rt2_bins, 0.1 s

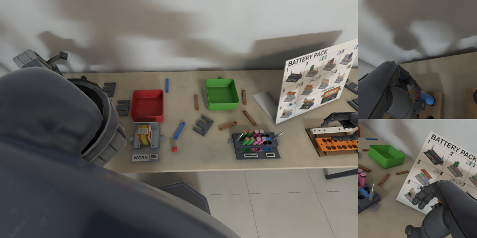R 614 -301 993, -8 32 -94, 55 80 23, 40, tips 15 19 125, 24 74 126, 6 74 125, -10 40 66, -21 39 60. L 230 837 932, 0 0 -100, -38 -93 0, 4, tips 15 -33 124, 16 -61 125, 7 -43 67, -10 -40 60, -21 -40 54. Base. Head 34 60. Camera 89 38 1527, 41 27 -87, 55 -83 0

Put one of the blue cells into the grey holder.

0 128 128 128 128 128 128 150 128 128 128 128 128 128 128 128 128 128 128 128 128 128 128 128 128 145 128 128 128 255 128 128 128 128 128 128 128 128 127 128 128 127 128 128 128 128 128 128 128 128
